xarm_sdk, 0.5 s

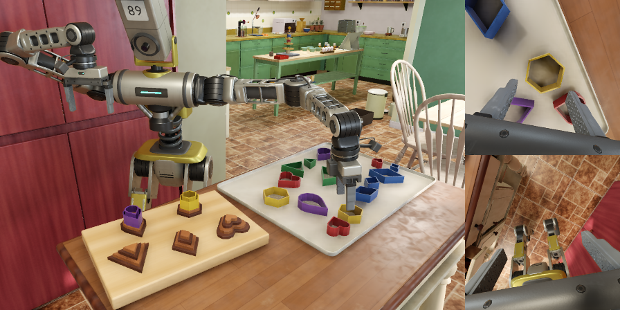R 325 -106 252, 0 0 -100, 0 -100 0, 110. L 408 639 67, -3 13 -99, 99 17 0, 72. Base. Camera 1271 460 546, -91 -13 -40, -15 99 1
right.set_servo_cartesian([324.6, -106.2, 252.4, -179.9, 0.0, 0.0])
right.set_gripper_position(850)
left.set_servo_cartesian([408.4, 639.1, 67.2, -179.9, -7.9, 99.8])
left.set_gripper_position(553)
base.move(0.0, 0.0, 0.0)

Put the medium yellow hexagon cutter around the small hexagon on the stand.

right.set_servo_cartesian([324.7, -106.3, 252.3, -180.0, 0.0, 0.0])
left.set_servo_cartesian([405.5, 660.1, 57.0, -180.0, -10.1, 101.5])
base.move(-0.3, 0.0, 0.0)
